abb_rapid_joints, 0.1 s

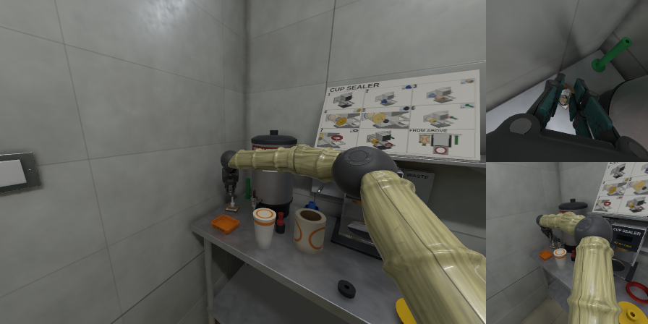R joints 121 0 62 65 101 54 50, 964 218 147, 60 15 -79, 26 -96 1, 19. Torso joints 395. Base. Camera 142 15 477, 96 16 -22, 16 -99 0
MoveAbsJ [121.0,0.1,62.3,65.3,100.9,54.4,50.2], vmax, fine, tool0;
g_MoveTo 19.4;
Set_torso [395.5];
Set_base [0.0,0.0,0.0];

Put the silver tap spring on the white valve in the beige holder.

MoveAbsJ [120.6,0.2,61.8,66.0,100.2,53.5,51.1], vmax, fine, tool0;
g_MoveTo 14.5;
Set_base [0.3,0.0,0.0];
